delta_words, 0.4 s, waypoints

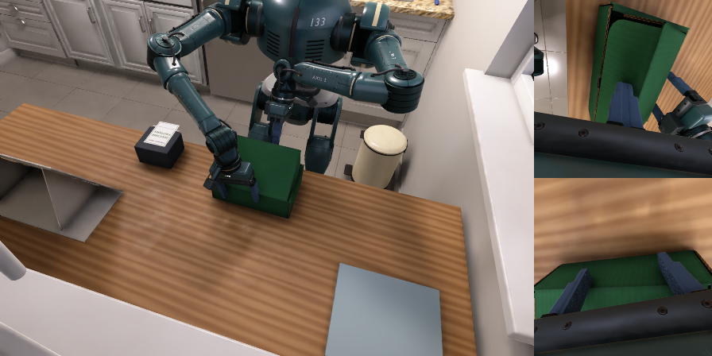R -59 755 594, 19 98 -6, -94 20 28, 90. L 44 661 731, -12 93 -36, -29 -38 -88, 0. Base. Camera 1621, 2 75 66, 100 -3 0

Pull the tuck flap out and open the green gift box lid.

R right 1 away 1 tipaway 0 open 1 L right 2 up 31 tipaway 4 open 1 B500500500
